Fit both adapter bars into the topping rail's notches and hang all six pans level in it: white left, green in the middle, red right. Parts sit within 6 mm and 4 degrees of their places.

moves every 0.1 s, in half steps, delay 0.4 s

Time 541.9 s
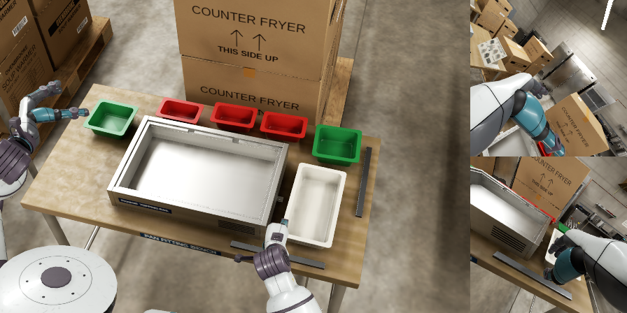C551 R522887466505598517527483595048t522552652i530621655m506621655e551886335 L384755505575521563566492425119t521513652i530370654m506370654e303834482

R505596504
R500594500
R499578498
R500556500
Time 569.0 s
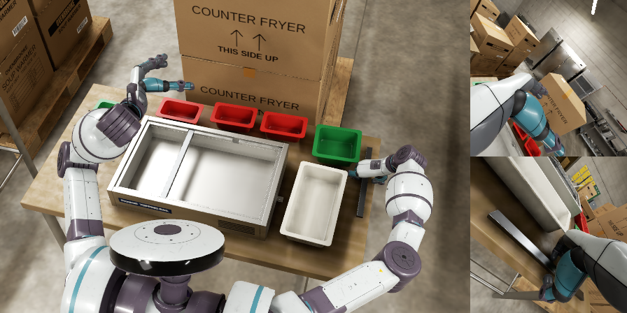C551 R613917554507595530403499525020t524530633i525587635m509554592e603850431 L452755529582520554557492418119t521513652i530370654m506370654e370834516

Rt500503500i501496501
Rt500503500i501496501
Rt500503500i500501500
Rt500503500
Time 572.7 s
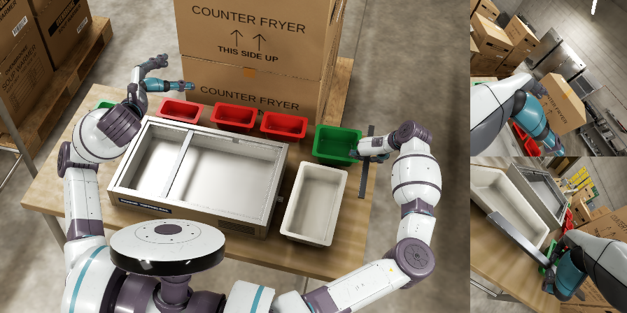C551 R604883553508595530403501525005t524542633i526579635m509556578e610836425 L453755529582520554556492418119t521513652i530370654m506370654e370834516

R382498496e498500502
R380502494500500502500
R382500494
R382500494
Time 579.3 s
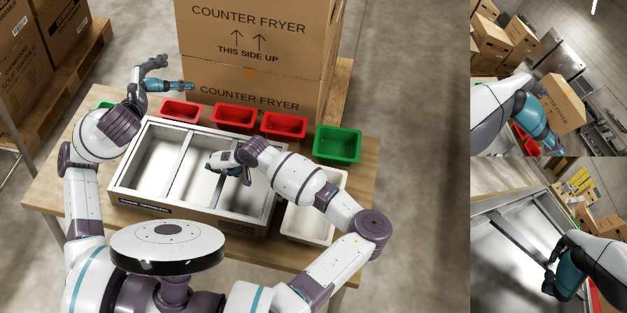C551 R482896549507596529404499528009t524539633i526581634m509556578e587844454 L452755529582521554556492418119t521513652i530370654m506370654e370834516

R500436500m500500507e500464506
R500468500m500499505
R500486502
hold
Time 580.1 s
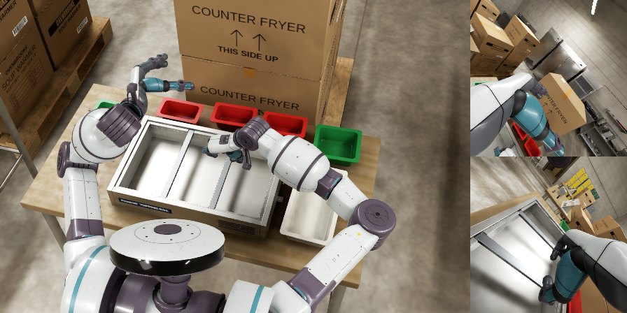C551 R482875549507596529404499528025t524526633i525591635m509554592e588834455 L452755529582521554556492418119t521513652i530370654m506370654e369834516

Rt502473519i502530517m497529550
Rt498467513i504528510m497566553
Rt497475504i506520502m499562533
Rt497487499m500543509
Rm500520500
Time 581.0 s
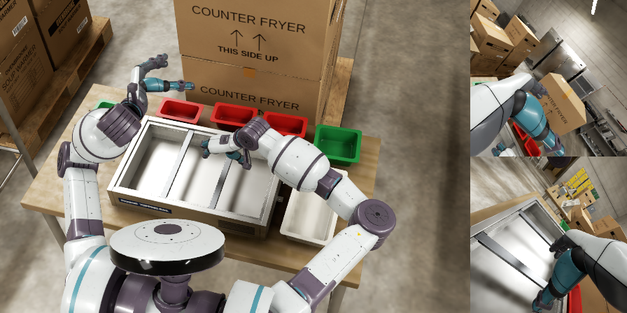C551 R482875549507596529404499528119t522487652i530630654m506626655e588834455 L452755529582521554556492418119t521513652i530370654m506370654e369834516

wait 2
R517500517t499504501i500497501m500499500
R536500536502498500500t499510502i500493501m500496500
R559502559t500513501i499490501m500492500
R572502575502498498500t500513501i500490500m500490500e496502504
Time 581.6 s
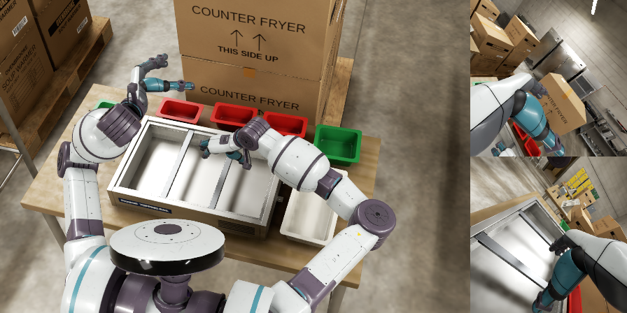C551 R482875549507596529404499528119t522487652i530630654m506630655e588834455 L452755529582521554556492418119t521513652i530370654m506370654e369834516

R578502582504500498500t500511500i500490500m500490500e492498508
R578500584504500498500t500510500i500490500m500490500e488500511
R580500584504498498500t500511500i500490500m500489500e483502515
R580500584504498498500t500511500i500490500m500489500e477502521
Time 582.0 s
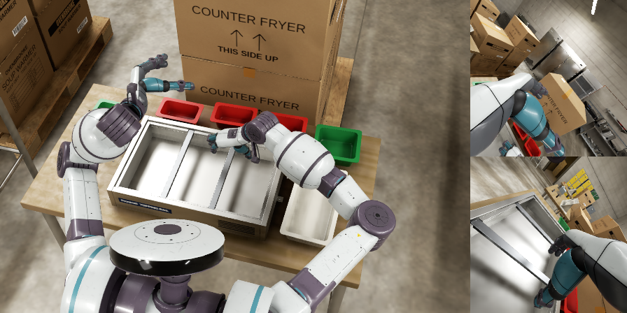C551 R492875560507595530404499526100t522500653i530618655m506622655e587835456 L452755529582521554557492418119t521513652i530370654m506370654e369834516

R582502584504500498500t500510500i500490500m500489500e473500523
R580502584504500498500t500507500i500490500m500489500e465500530
R580500584506500498500t500501500i500496500m500494500e462494534
R578502584506498496500t500501500i500496500m500495500e452490538
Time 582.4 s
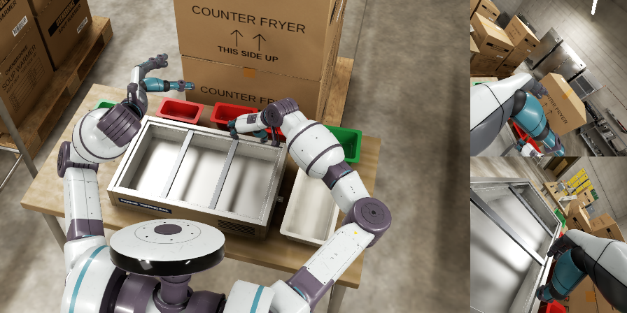C551 R511876579507595532403499525070t521515654i530604655m506607655e584835459 L452755529581521554557492418119t521513652i530370654m506370654e370834516

R580504584t500499500m500499500e440486545
R576514582504500496500t500508499i500493499m500497499e426488552
R565544569504500496500t500501500i500499500m500497500e426500548
R549568554t500505500i500497500m500497500e426508542
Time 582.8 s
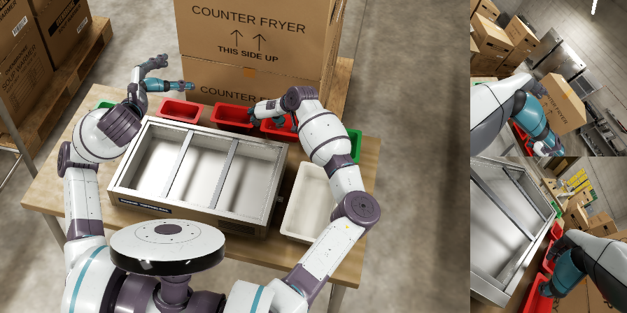C551 R525876594507594534403499524058t521519654i530597655m506599655e576835466 L453755529581521554557492418119t521513652i530370654m506370654e370834516

R529576531t500498500i500503500m500499500
R513560515
R504536504
hold
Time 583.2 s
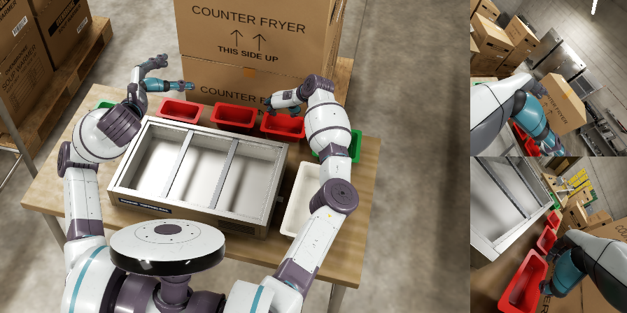C551 R539884608507593535403499523051t521522653i530593655m506595654e560835476 L452755529581521554557492418119t521513652i530370654m506370654e370834516

hold
hold
R500518500
R500536500
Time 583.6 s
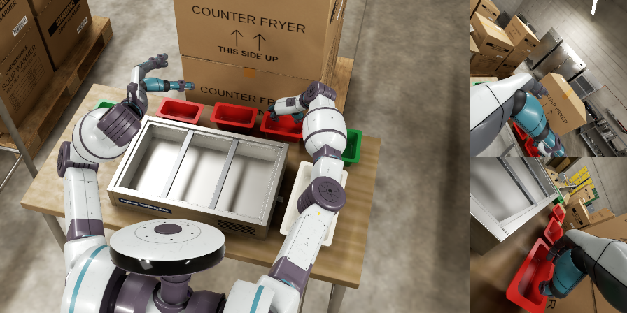C551 R541892610509593536403500523053t521521653i530595654m506595654e556837478 L453755529582521554557492418119t521513652i530370654m506370654e370834516

R500552500500498500500
R500552500
R502550500
R500538500
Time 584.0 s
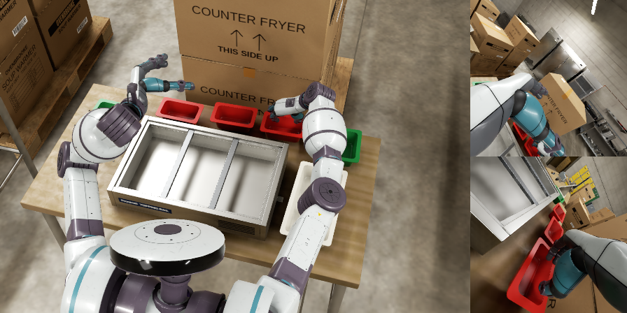C551 R541896610509593536403500523054t521521653i530595654m506595654e555839478 L452755529582520554556492418119t521513652i530370654m506370654e369834516

R500522500
hold
hold
hold
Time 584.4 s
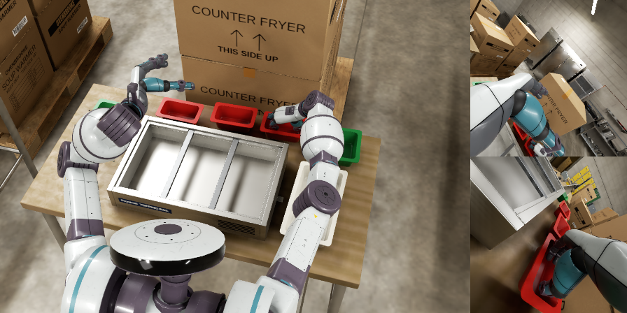C551 R541905610508593536403500522054t521521653i530595654m506595654e552843479 L452755529582521554557492418119t521513652i530370654m506370654e370834516

Rt497482500i500516500m500514501
Rt497485501i500514500m500516502
Rt497484500i501516499m501516501
Rt497487500i502516498m501517500
Rt497486499i501516498m501517500
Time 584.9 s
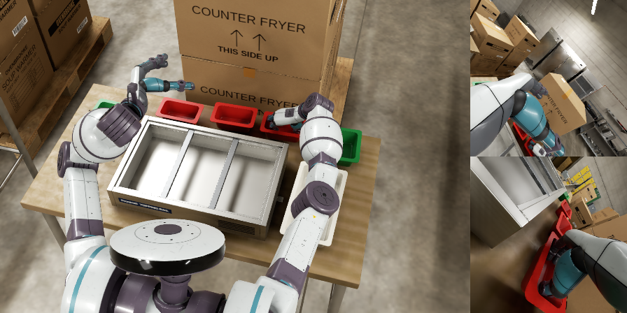C551 R541906610508593536403500522055t521520653i530596654m506596654e552844479 L452755529582521554556492418119t521513652i530370654m506370654e370834516

Rt497482497i501516496m500517499
Rt497469492i501516496m499517499
Rt498467491i501516495m498517498
Rt500466491i501516495m498517498
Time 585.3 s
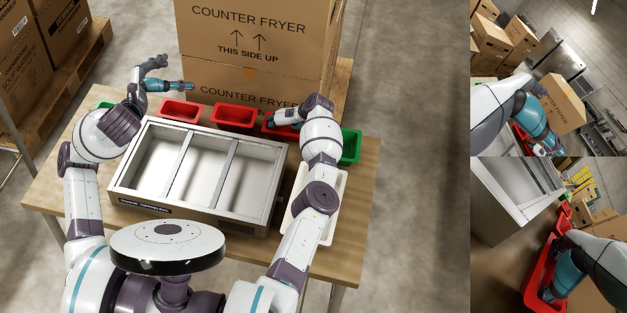C551 R541906610508593536403500522089t516507655i531622653m507613657e552844479 L452755529582521554556492418119t521513652i530370654m506370654e370834516

Rm498517498
hold
hold
R500484500
R500464500
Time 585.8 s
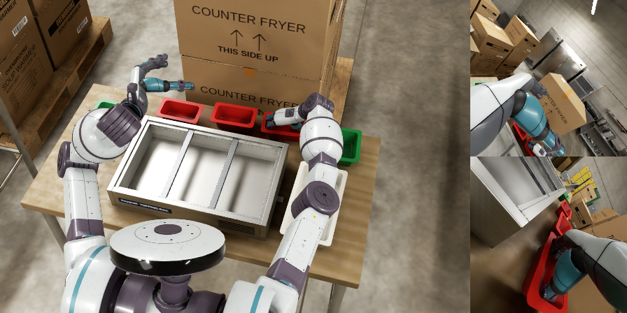C551 R541906610508593536403500522092t515509655i531625653m506617658e552844479 L452755529582521554556492418119t521513652i530370654m506370654e370834516

R498434500e524470493
R498416498e528460491
R496398494e533456488
R491396484e541460482
R476404467500502502500e564472467
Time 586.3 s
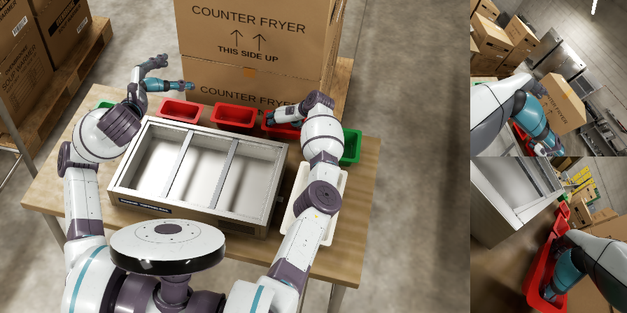C551 R541900610509593536403500522092t515509655i531625653m506617658e554841478 L453755529582521554556492418119t521513652i530370654m506370654e370834516

R467420447500504502500e582484452
R455446428500504502500e589496444
R448468416500504502500e583504442
R442490409e575508440
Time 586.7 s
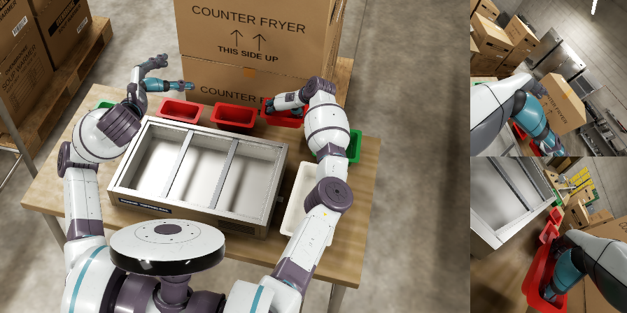C551 R538880607509593536403501523092t515509655i531625653m506617658e564833474 L452755529582520554556492418119t521513652i530370654m506370654e369834516

R440496409498504502500
R440502409498504502500
R442504411498504502500
R444512415e540508456
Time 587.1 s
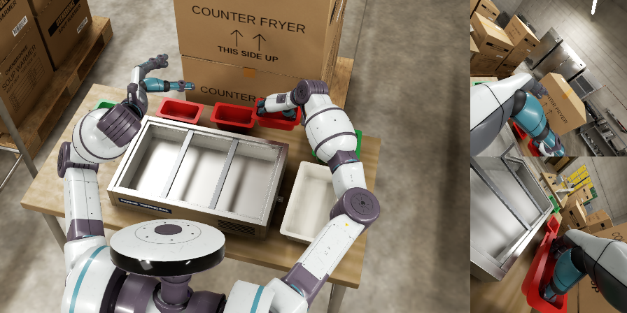C551 R528872591511592537404501526092t515509655i531625653m506617658e581833462 L453755529582520554556492418119t521513652i530370654m506370654e370834516

R450522424498502502500e532504464
R468536451
R485544477498502502500
R496532494
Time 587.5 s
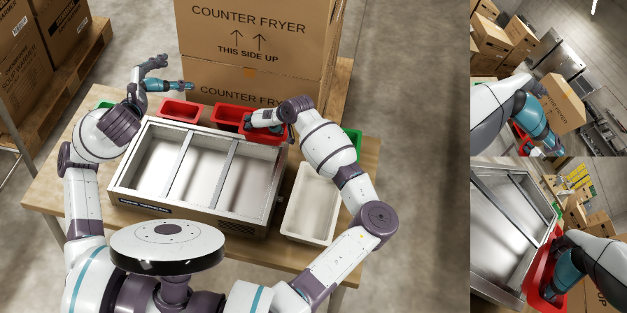C551 R516872573512592536404501530092t515509655i531625653m506617658e591834452 L452755529582520554556492418119t521513652i530370654m506370654e369834516

hold
hold
hold
R496518500500498500500
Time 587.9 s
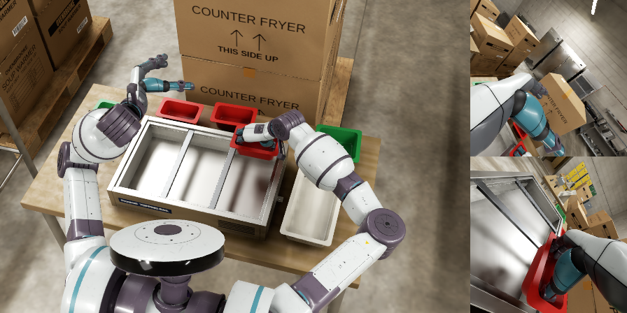C551 R512880566512593535405500531092t515509655i531625653m506617658e594837449 L452755529582521554556492418119t521513652i530370654m506370654e370834516

R492540500502498502500
R492556500
R496554500e498520496
R498548498
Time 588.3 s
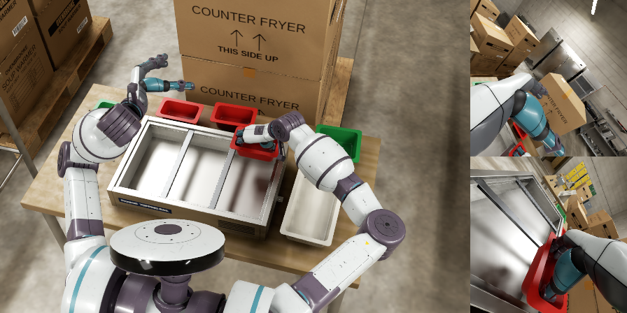C551 R512880566511593535405500531092t515509655i531625653m506617658e593837449 L452755529582520554556492418119t521513652i530370654m506370654e370834516

R498542498
R498532498
R500522500
R504512502
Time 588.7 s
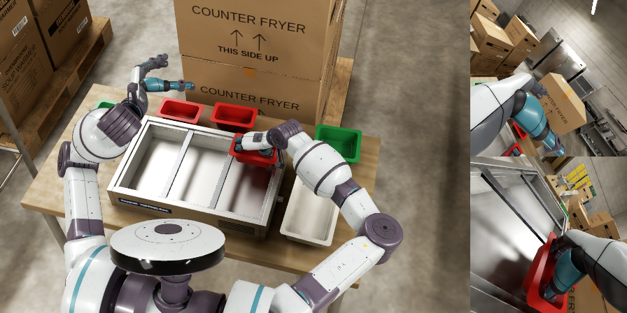C551 R511892566510593536405499530092t515509655i531625653m506617658e593842448 L453755529582520554556492418119t521513652i530370654m506370654e369834516

R508506504
R508504504
R504506502
R502508502
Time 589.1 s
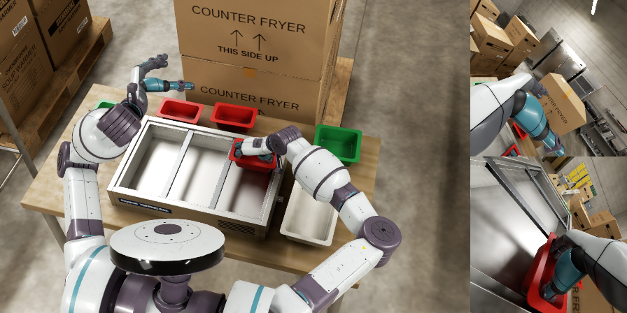C551 R511897566510593536405499530092t515509655i531625653m506617658e592845448 L452755529582521554556492418119t521513652i530370654m506370654e369834516

R500510500
R500508500
R500504500
hold
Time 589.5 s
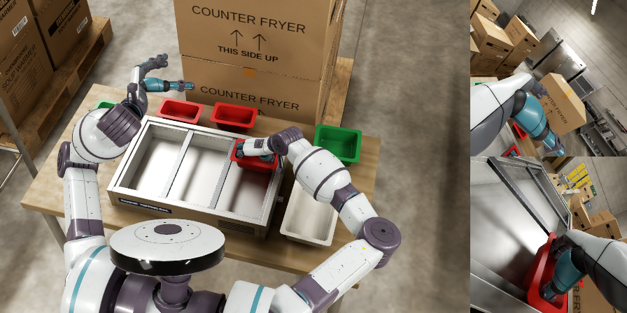C551 R512898567510593536405499530092t515509655i531625653m506617658e592846448 L452755529582521554556492418119t521513652i530370654m506370654e369834516

hold
R500500502500498500500t507489498i499489502m500507496
R500498502t507492498i499486502m500503496
R500498502t506496498i499483502m500501497
R500498502500498502500t504498498i500487500m499501498
Rt503501499i500489500m499498499
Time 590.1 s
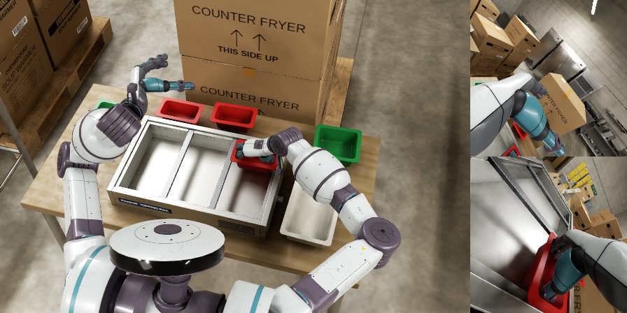C551 R512899567511593536405500530091t516508655i531624653m506616658e592846448 L452755529582521554556492418119t521513652i530370654m506370654e369834516

R498500500t502504500i500489500m499495500
R498500500t501506500i500495500m500492500
R496496500500500500500t500508500i500495500m500490500
R498474500t500502500m500490500
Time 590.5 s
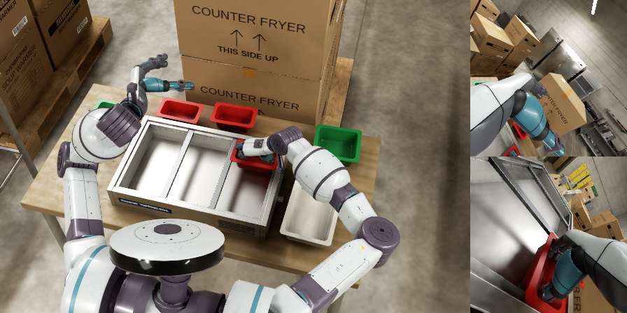C551 R511898567510593536404499528075t521512653i530604654m506611654e592846448 L452755529582521554556492418119t521513652i530370654m506370654e369834516

R498446500t500503500m500495500e504472506
R504416502t500502500m500495500e506456506
R514402503t500510498i500493499e508452504
R549412512t500500499i500499500m500499500e512460495
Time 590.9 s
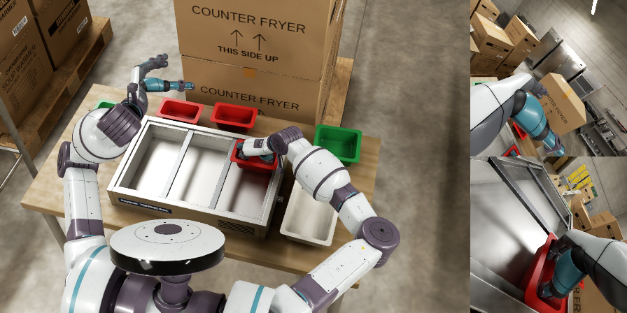C551 R511897567510593536404499529059t521518654i530596655m506600654e592846448 L453755529582521554556492418119t521513652i530370654m506370654e369834516

R581442518498498500500t500499500i500501500m500499500e515476487
R607470525500498500500e515490485
R615492527500496500500e513500485
R617502526e510502490
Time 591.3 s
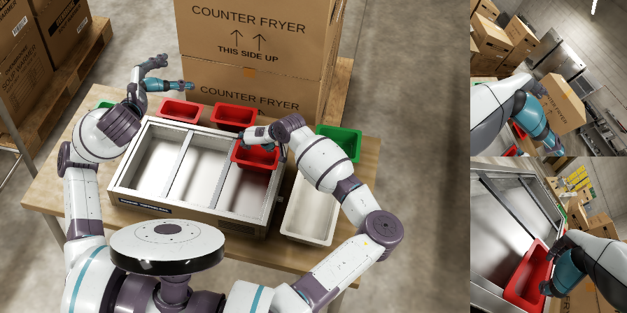C551 R515879568510592537404499528049t522524652i530592654m506595654e594837449 L452755529582520554556492418119t521513652i530370654m506370654e369834516

R617502526500498498500e506500494
R615500527500498498500m500501500e502498496
R615502527500498498500e496498504
R615502527500498498500e492496510
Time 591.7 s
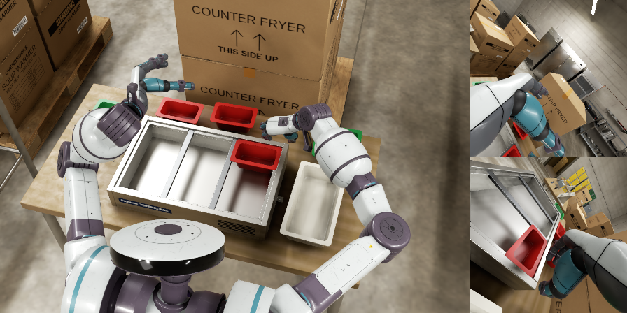C551 R537876573509593537403499526053t521521653i530595654m506595654e596836445 L453755529582521554556492418119t521513652i530370654m506370654e370834516

R615502529500498498500e487492517
R615508527500498498500e481492525
R611516527500498498500e473492531
R591546522e471504531
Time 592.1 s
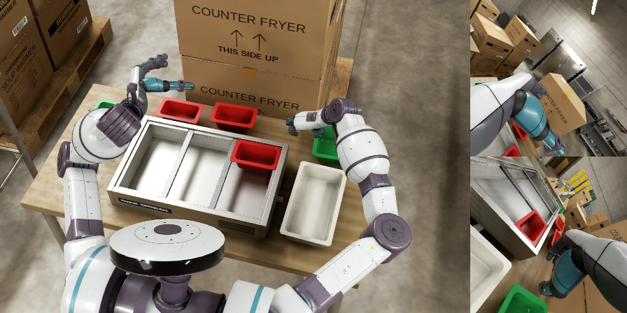C551 R561875578508593537403499524054t521521653i530595654m506596654e596836446 L452755529582520554557492418119t521513652i530370654m506370654e369834516

R569572519
R539580512502500496500
R516566505
R502538500
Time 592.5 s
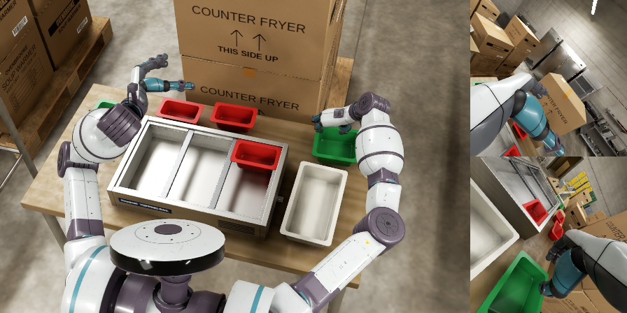C551 R583880583507593537402499522054t521521653i530595654m506596654e591835452 L452755529582521554557492418119t521513652i530370654m506370654e370834516

R500512500
hold
hold
R500518500
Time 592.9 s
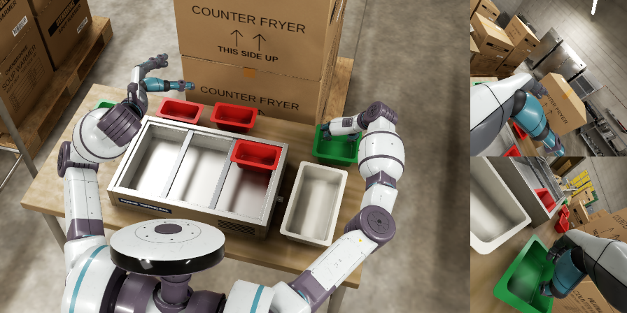C551 R588893585508592538402500522054t521521653i530595654m506596654e588841454 L453755529582521554557492418119t521513652i530370654m506370654e370834516

R500536500
R500552500
R500552502500498500500
R500548502
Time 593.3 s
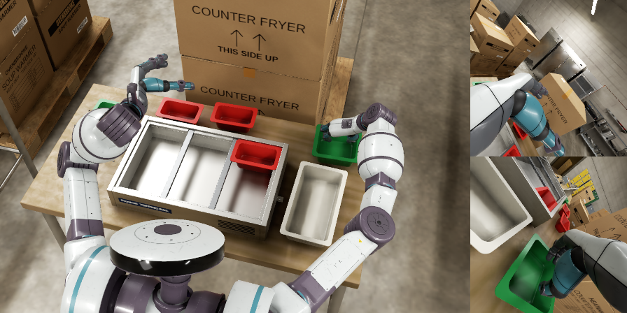C551 R588894585509592538402500522054t521521653i530595654m506596654e588841454 L452755529582520554556492418119t521513652i530370654m506370654e370834516

R500538502e490510506
R500520500
R500508498
hold
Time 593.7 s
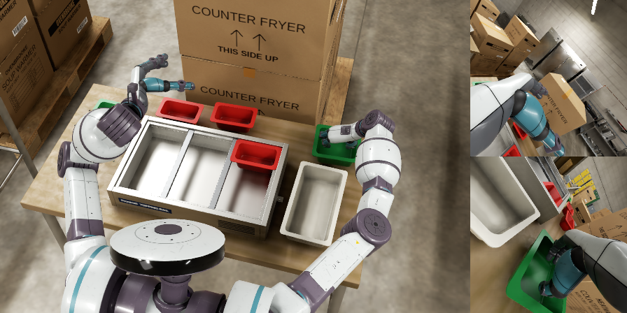C551 R588904585508592538402500521054t521521653i530595654m506596654e585846456 L453755529582521554557492418119t521513652i530370654m506370654e370834516

hold
Rt498490500i500511500m500510500
Rt497487502i500515501m500516502
Rt497483501i500516500m501516502
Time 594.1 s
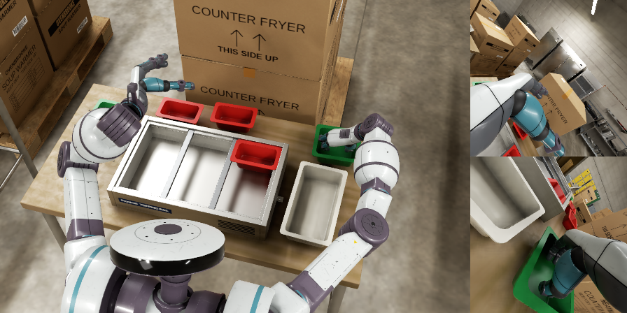C551 R588907585508592538402500521054t521521653i530595654m506596654e585846456 L452755529582520554556492418119t521513652i530370654m506370654e370834516

Rt497485499i501516498m501517500
Rt497481497i501516497m501517499
Rt496476495i501516497
Rt497473494i501516496m500517499
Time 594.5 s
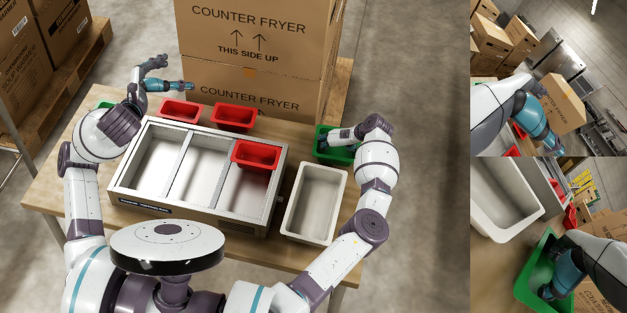C551 R588907585508592538402500521081t519508655i530609655m506610656e585846456 L452755529582521554556492418119t521513652i530370654m506370654e370834516

Rt498471493i502516495m499517499
Rt499469493i502516495m498517499
Rt500467492m497517498
hold
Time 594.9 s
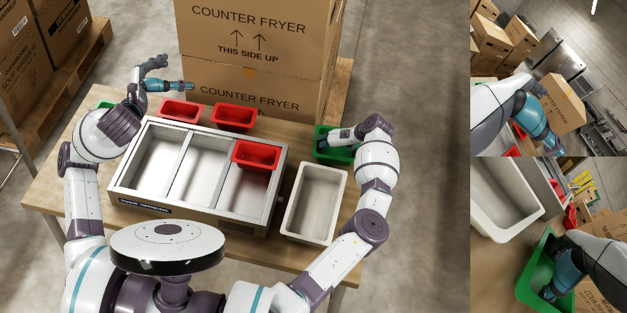C551 R589907585508592538402500521090t515508655i531623653m507613657e585846456 L452755529582521554556492418119t521513652i530370654m506370654e370834516

hold
R500482500
R500462500
R500430500
R498410498
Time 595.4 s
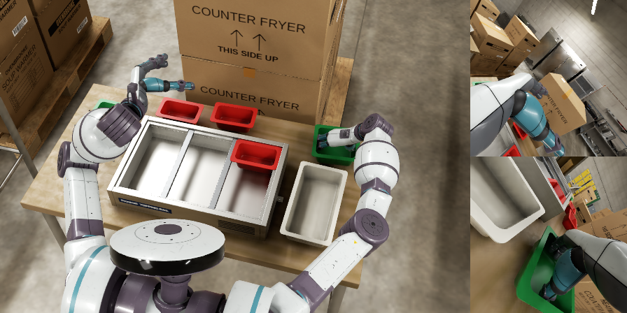C551 R588907585508592538402500521091t515509656i531624653m506616658e585846456 L452755529582521554556492418119t521513652i530370654m506370654e370834516

R492394498e518450495
R480394497e518450493
R458404494e519460487
R434422491500502502500e521476485
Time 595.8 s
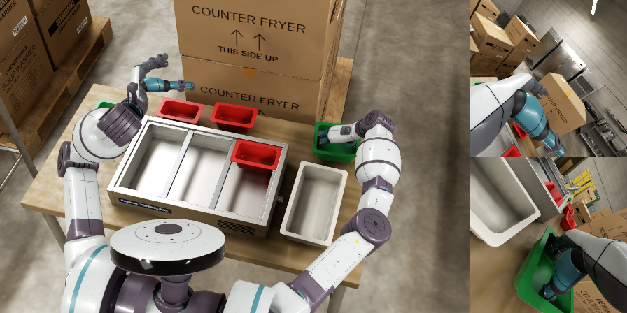C551 R589898585508592538402500521091t515509656i532624653m505617658e587842455 L453755529582521554556492418119t521513652i530370654m506370654e370834516

R409446490e519488481
R397470487500502502500e517498483
R389490487500502502500e511504487
R389498487500502500500
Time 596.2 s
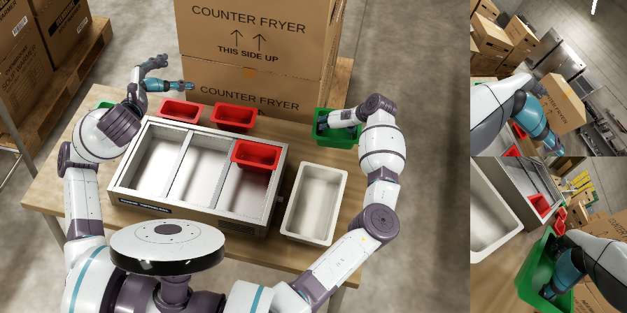C551 R583877584509592538402501521091t515509656i532624653m505617658e591833452 L452755529582520554556492418119t521513652i530370654m506370654e369834516

R389500485500502502500
R387500485500502502500
R389500485500502502500e494500508
R387498487e490494510
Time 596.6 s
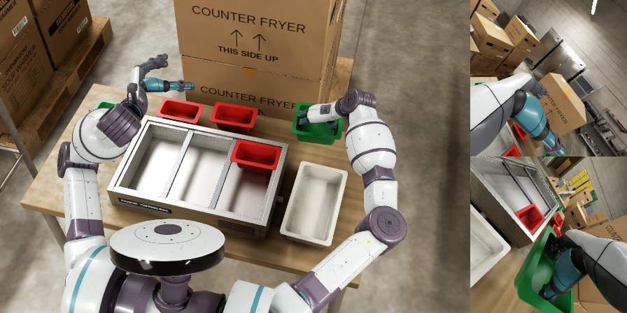C551 R559872581510592537403501524091t515509656i532624653m505617658e594833449 L452755529582521554556492418119t521513652i530370654m506370654e369834516

R389498485500502502500e489494513
R387498485e481498521
R389500485500502500500e477498525
R389498487e475496525
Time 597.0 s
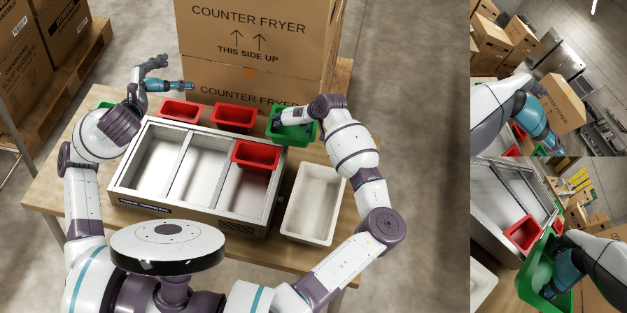C551 R539872579511592537403501526091t515509656i532624653m505617658e593834451 L453755529582521554556492418119t521513652i530370654m506370654e370834516

R387498487500502502500e471494529
R387498485500502502500e467494532
R389498485e465496532
R389500485500502500500e462494534
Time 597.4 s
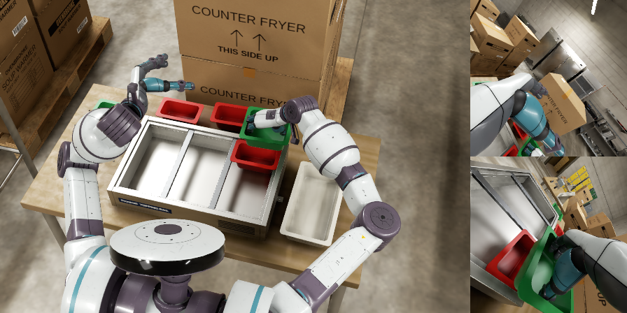C551 R516872576511592537404501527091t515509656i532624653m505617658e588833455 L452755529582521554557492418119t521513652i530370654m506370654e369834516

R387500485e458494536
R389500487500502502500e454492538
R397510487
R409524488502502500500
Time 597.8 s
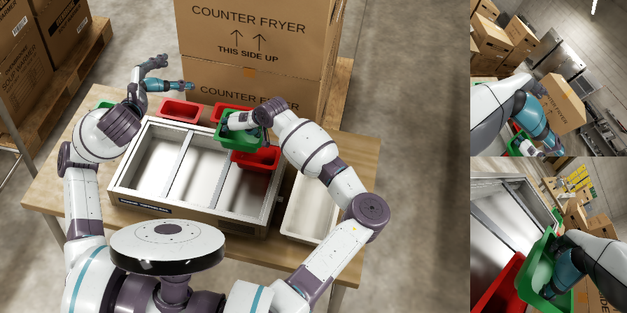C551 R493872574512592537404501529091t515509656i532624653m505617658e581831462 L452755529582521554557492418119t521513652i530370654m506370654e369834516

R442540493
R472544495
R496530498
hold
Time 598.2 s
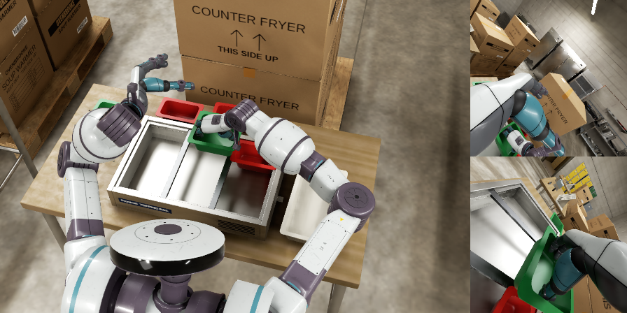C551 R472873571512592536405500530091t515509656i532624653m505617658e571831470 L452755529582521554557492418119t521513652i530370654m506370654e370834516

hold
hold
R498500500
hold
